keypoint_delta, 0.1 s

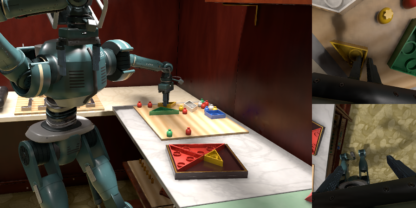R -221 201 1087, 0 100 0, -66 0 -75, 110. L 72 564 2037, 2 100 -1, -42 0 -91, 15. Base. Camera 600, 1 27 96, 100 -3 0

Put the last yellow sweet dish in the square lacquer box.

R500500500 L500500500506500514494500486 B500500500
